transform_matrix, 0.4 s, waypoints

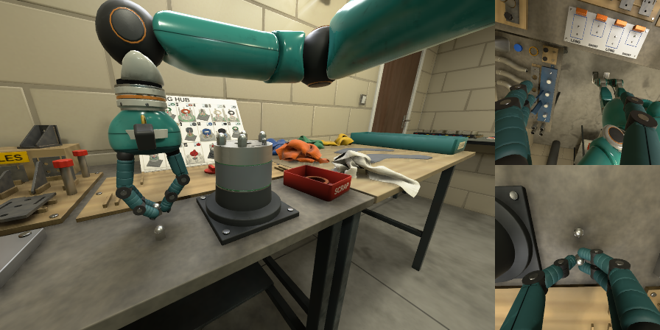R 456 -105 885, 0 0 -100, 15 99 0, 1, tips 0 -10 145, 12 9 147, -12 9 146. L 339 403 1263, 0 0 -100, 0 -100 0, 126, tips 0 75 145, 12 -74 147, -12 -74 147. Base. Head -40 15. Camera 175 -60 1018, 74 -62 -26, -64 -77 0
right matrix: -0.989 0.148 0.001 0.456 0.148 0.989 0.004 -0.105 -0.001 0.004 -1.000 0.885; gripper: 0.001; thumb: 0.000 -0.010 0.145; index: 0.012 0.009 0.147; middle: -0.012 0.009 0.146
left matrix: 1.000 0.000 0.004 0.339 0.000 -1.000 0.000 0.403 0.004 0.000 -1.000 1.263; gripper: 0.126; thumb: 0.000 0.075 0.145; index: 0.012 -0.074 0.147; middle: -0.012 -0.074 0.147
base: 0.000 0.000 0.000
head: -0.698 0.262

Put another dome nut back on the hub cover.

right matrix: -0.917 -0.399 0.005 0.451 -0.399 0.917 0.002 -0.118 -0.005 0.000 -1.000 0.956; gripper: 0.000; thumb: 0.000 -0.002 0.142; index: 0.012 0.003 0.145; middle: -0.012 0.004 0.144
